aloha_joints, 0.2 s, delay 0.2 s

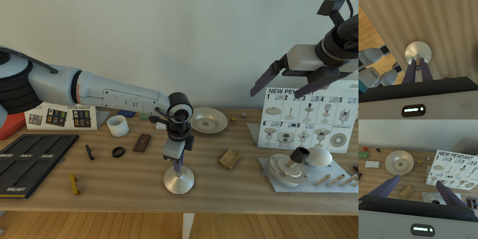R joints 86 56 -50 110 -110 104 49, 533 -312 342, 57 -5 -82, -10 -100 0, 128. L joints 106 10 -113 95 -75 70 150, 423 2 101, 0 0 -100, 95 -33 0, 17. Torso joints 397. Base. Head 0 39. Camera 156 0 537, 78 0 -63, 0 -100 0
[1.850, 0.171, -1.967, 1.651, -1.310, 1.216, 2.617, 0.13, 1.498, 0.985, -0.877, 1.924, -1.916, 1.817, 0.852, 1.00, 0.397, 0.000, 0.000, 0.000, 0.000, 0.681]

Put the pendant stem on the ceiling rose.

[1.826, 0.153, -2.005, 1.640, -1.328, 1.176, 2.817, 0.00, 1.498, 0.985, -0.877, 1.924, -1.916, 1.816, 0.852, 1.00, 0.397, 0.000, 0.000, 0.000, 0.000, 0.681]
